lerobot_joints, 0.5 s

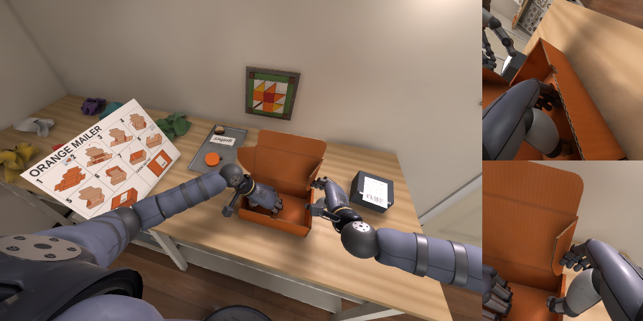R joints 73 41 -111 118 -9 -58 129, 526 -55 131, 35 44 -82, 93 -8 35, 57, tips 15 10 124, 20 80 125, 4 84 125, -13 85 121, -27 87 109. L joints 26 31 -45 97 62 -60 -55, 487 82 18, 23 -1 -97, -6 100 -3, 62, tips 15 -7 124, 20 -83 125, 4 -84 125, -12 -85 122, -28 -87 109. Torso joints 772. Base. Camera 121 28 663, 64 25 -73, 37 -93 0
{"right_j1.pos": 72.8, "right_j2.pos": 41.2, "right_j3.pos": -110.8, "right_j4.pos": 117.5, "right_j5.pos": -9.0, "right_j6.pos": -58.1, "right_j7.pos": 128.8, "right_grip.pos": 60, "right_thumb_x.pos": 15.0, "right_thumb_y.pos": 9.6, "right_thumb_z.pos": 123.8, "right_index_x.pos": 19.8, "right_index_y.pos": 80.3, "right_index_z.pos": 125.0, "right_middle_x.pos": 3.7, "right_middle_y.pos": 83.9, "right_middle_z.pos": 125.1, "right_ring_x.pos": -12.8, "right_ring_y.pos": 84.9, "right_ring_z.pos": 121.3, "right_little_x.pos": -27.1, "right_little_y.pos": 86.7, "right_little_z.pos": 109.4, "left_j1.pos": 26.2, "left_j2.pos": 31.3, "left_j3.pos": -44.6, "left_j4.pos": 96.7, "left_j5.pos": 61.5, "left_j6.pos": -59.6, "left_j7.pos": -54.8, "left_grip.pos": 64, "left_thumb_x.pos": 14.6, "left_thumb_y.pos": -6.8, "left_thumb_z.pos": 123.5, "left_index_x.pos": 20.0, "left_index_y.pos": -82.7, "left_index_z.pos": 125.2, "left_middle_x.pos": 3.7, "left_middle_y.pos": -84.2, "left_middle_z.pos": 125.1, "left_ring_x.pos": -12.3, "left_ring_y.pos": -84.7, "left_ring_z.pos": 121.9, "left_little_x.pos": -27.8, "left_little_y.pos": -87.0, "left_little_z.pos": 109.4, "t1.pos": 771.7, "forward.pos": 0.0, "left.pos": 0.0, "turn_left.pos": 0.0}

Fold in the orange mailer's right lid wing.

{"right_j1.pos": 67.9, "right_j2.pos": 31.2, "right_j3.pos": -111.3, "right_j4.pos": 104.4, "right_j5.pos": -25.7, "right_j6.pos": -61.9, "right_j7.pos": 131.3, "right_grip.pos": 61, "right_thumb_x.pos": 15.1, "right_thumb_y.pos": 9.7, "right_thumb_z.pos": 123.9, "right_index_x.pos": 22.3, "right_index_y.pos": 83.5, "right_index_z.pos": 125.9, "right_middle_x.pos": 3.7, "right_middle_y.pos": 84.0, "right_middle_z.pos": 125.1, "right_ring_x.pos": -12.7, "right_ring_y.pos": 85.1, "right_ring_z.pos": 121.3, "right_little_x.pos": -27.0, "right_little_y.pos": 86.4, "right_little_z.pos": 109.4, "left_j1.pos": 25.9, "left_j2.pos": 30.9, "left_j3.pos": -45.0, "left_j4.pos": 94.7, "left_j5.pos": 61.9, "left_j6.pos": -59.1, "left_j7.pos": -56.3, "left_grip.pos": 61, "left_thumb_x.pos": 15.5, "left_thumb_y.pos": -10.0, "left_thumb_z.pos": 123.9, "left_index_x.pos": 21.2, "left_index_y.pos": -82.6, "left_index_z.pos": 125.0, "left_middle_x.pos": 3.7, "left_middle_y.pos": -84.0, "left_middle_z.pos": 125.1, "left_ring_x.pos": -12.3, "left_ring_y.pos": -84.8, "left_ring_z.pos": 121.9, "left_little_x.pos": -27.6, "left_little_y.pos": -86.4, "left_little_z.pos": 109.1, "t1.pos": 770.4, "forward.pos": 0.0, "left.pos": 0.0, "turn_left.pos": 0.0}
